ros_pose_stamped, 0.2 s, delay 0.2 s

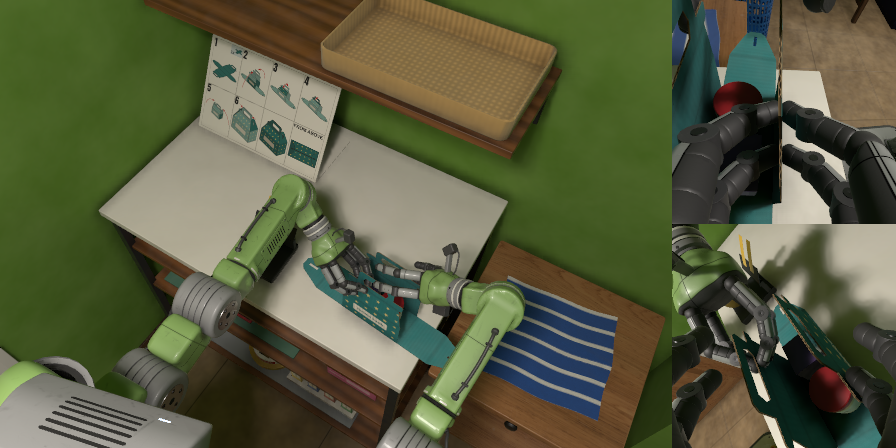R 661 -63 184, 18 82 -54, 69 -50 -53, 100, tips 19 -58 147, 18 58 147, -18 57 147, -18 -58 147. L 621 11 125, -23 -76 -61, -97 17 15, 0, tips 19 3 146, 18 -8 146, -18 -7 145, -18 4 146. Base. Camera 78 -238 1232, 50 28 -82, 48 -87 -1
right_pose: {position: {x: 0.6613, y: -0.0632, z: 0.1838}, orientation: {x: -0.827, y: -0.289, z: -0.253, w: 0.410}}
right_gripper: {position: 0.0998}
right_thumb: {thumb_x: 0.0187, thumb_y: -0.0579, thumb_z: 0.1466}
right_index: {index_x: 0.0184, index_y: 0.0579, index_z: 0.1467}
right_middle: {middle_x: -0.0184, middle_y: 0.0568, middle_z: 0.1469}
right_ring: {ring_x: -0.0184, ring_y: -0.0580, ring_z: 0.1467}
left_pose: {position: {x: 0.6207, y: 0.0114, z: 0.1246}, orientation: {x: 0.603, y: -0.664, z: 0.230, w: 0.379}}
left_gripper: {position: 0.0000}
left_thumb: {thumb_x: 0.0185, thumb_y: 0.0029, thumb_z: 0.1456}
left_index: {index_x: 0.0184, index_y: -0.0079, index_z: 0.1456}
left_middle: {middle_x: -0.0184, middle_y: -0.0074, middle_z: 0.1452}
left_ring: {ring_x: -0.0184, ring_y: 0.0036, ring_z: 0.1456}
base: {forward: 0.0000, left: 0.0000, turn_left: 0.000}

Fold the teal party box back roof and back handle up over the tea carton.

right_pose: {position: {x: 0.6363, y: -0.0710, z: 0.1638}, orientation: {x: -0.723, y: -0.516, z: -0.325, w: 0.326}}
right_gripper: {position: 0.0999}
right_thumb: {thumb_x: 0.0186, thumb_y: -0.0575, thumb_z: 0.1465}
right_index: {index_x: 0.0184, index_y: 0.0574, index_z: 0.1466}
right_middle: {middle_x: -0.0184, middle_y: 0.0577, middle_z: 0.1464}
right_ring: {ring_x: -0.0184, ring_y: -0.0582, ring_z: 0.1467}
left_pose: {position: {x: 0.6222, y: 0.0115, z: 0.1236}, orientation: {x: 0.607, y: -0.662, z: 0.228, w: 0.376}}
left_thumb: {thumb_x: 0.0184, thumb_y: -0.0191, thumb_z: 0.1317}
left_index: {index_x: 0.0184, index_y: 0.0244, index_z: 0.1243}
left_middle: {middle_x: -0.0184, middle_y: 0.0237, middle_z: 0.1252}
left_ring: {ring_x: -0.0184, ring_y: -0.0250, ring_z: 0.1272}
base: {forward: 0.0002, left: 0.0001, turn_left: 0.000}
